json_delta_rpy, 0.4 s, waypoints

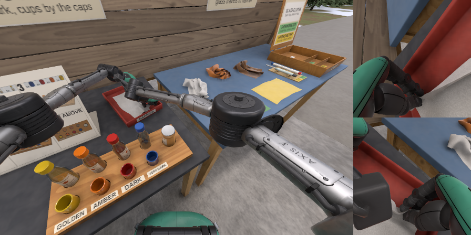R 633 165 31, 16 30 -94, 85 -53 -2, 0, tips 17 42 125, 28 50 125, 7 51 127, -11 43 56, -22 42 51. L 777 291 35, 29 37 -88, -77 64 1, 0, tips 15 -37 126, 25 -48 125, 8 -48 126, -10 -44 55, -22 -42 51. Base. Head 0 38. Camera 153 0 448, 68 0 -73, 0 -100 0

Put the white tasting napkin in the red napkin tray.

{"right": {"position": {"x": 3.4, "y": -3.7, "z": -3.7}, "rotation": {"roll": -0.4, "pitch": -0.3, "yaw": 0.0}, "thumb": {"thumb_x": 2.7, "thumb_y": 32.5, "thumb_z": -16.4}, "index": {"index_x": -7.6, "index_y": -13.5, "index_z": -6.3}, "middle": {"middle_x": -2.4, "middle_y": -18.4, "middle_z": -11.3}, "ring": {"ring_x": -0.2, "ring_y": 0.3, "ring_z": -0.4}, "little": {"little_x": 0.7, "little_y": -0.8, "little_z": 0.2}}, "left": {"position": {"x": 4.0, "y": -3.4, "z": -3.5}, "rotation": {"roll": 0.1, "pitch": -0.2, "yaw": 0.0}, "thumb": {"thumb_x": 1.4, "thumb_y": -20.8, "thumb_z": -7.2}, "index": {"index_x": -4.0, "index_y": 7.4, "index_z": -2.9}, "middle": {"middle_x": -2.2, "middle_y": 9.2, "middle_z": -4.5}, "ring": {"ring_x": -0.1, "ring_y": -0.1, "ring_z": -0.4}, "little": {"little_x": 0.5, "little_y": 0.0, "little_z": 0.3}}, "base": {"forward": 0.1, "left": -0.1, "turn_left": 0.0}}
